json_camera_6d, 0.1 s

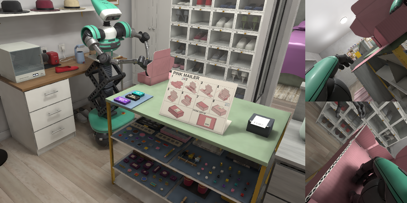R -16 -190 2045, 10 92 37, 64 -35 68, 19, tips 13 31 122, 20 63 124, 4 68 125, -13 68 122, -27 70 109. L 75 -291 2348, 45 86 -24, -41 44 80, 96, tips 15 23 117, 21 -116 118, 4 -117 119, -13 -117 116, -28 -112 97. Base. Camera 1594, 3 -90 -44
{"right": {"position": [-0.016, -0.190, 2.045], "rotation": [-0.760, -0.169, 0.628, 0.642, -0.346, 0.684], "gripper": 0.019, "thumb": [0.013, 0.031, 0.122], "index": [0.020, 0.063, 0.124], "middle": [0.004, 0.068, 0.125], "ring": [-0.013, 0.068, 0.122], "little": [-0.027, 0.070, 0.109]}, "left": {"position": [0.075, -0.291, 2.348], "rotation": [-0.791, 0.264, -0.551, -0.411, 0.438, 0.800], "gripper": 0.096, "thumb": [0.015, 0.023, 0.117], "index": [0.021, -0.116, 0.118], "middle": [0.004, -0.117, 0.119], "ring": [-0.013, -0.117, 0.116], "little": [-0.028, -0.112, 0.097]}, "base": [0.000, 0.000, 0.000]}

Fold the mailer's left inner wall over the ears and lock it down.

{"right": {"position": [-0.021, -0.175, 2.050], "rotation": [-0.763, -0.182, 0.621, 0.642, -0.332, 0.691], "gripper": 0.026, "thumb": [0.015, 0.026, 0.124], "index": [0.021, 0.067, 0.125], "middle": [0.004, 0.068, 0.125], "ring": [-0.013, 0.068, 0.122], "little": [-0.027, 0.071, 0.109]}, "left": {"position": [0.082, -0.241, 2.367], "rotation": [-0.806, 0.259, -0.532, -0.370, 0.483, 0.794], "gripper": 0.096, "thumb": [0.015, 0.023, 0.117], "index": [0.021, -0.117, 0.118], "middle": [0.004, -0.117, 0.119], "ring": [-0.013, -0.117, 0.116], "little": [-0.028, -0.114, 0.095]}, "base": [0.000, 0.000, 0.000]}
